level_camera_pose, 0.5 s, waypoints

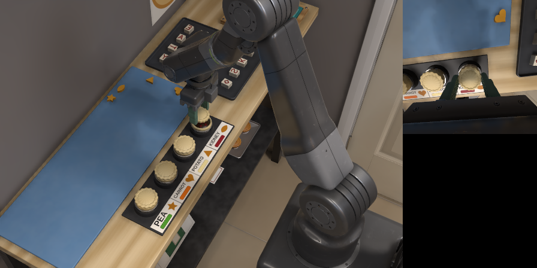R -8 1159 963, 0 100 0, 52 0 86, 47. Base. Camera 1226, 0 79 61, 100 0 0
R498790491500600500552500586047 B500500500

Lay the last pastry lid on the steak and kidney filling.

R500791490500600500552500586046
